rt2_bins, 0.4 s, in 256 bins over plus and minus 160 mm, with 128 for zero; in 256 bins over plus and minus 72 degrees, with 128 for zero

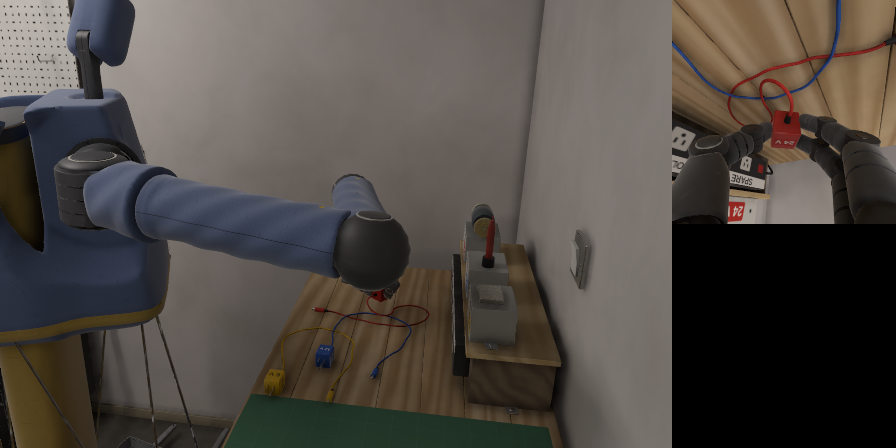R 704 -48 75, 44 33 -84, -57 82 2, 27, tips 0 -24 175, 15 27 177, -15 25 178. Base. Camera 276 -1397 764, 21 92 -34, 98 -22 1

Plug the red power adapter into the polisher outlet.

0 146 98 127 128 128 78 234 128 128 128 128 128 128 128 128 128 128 128 128
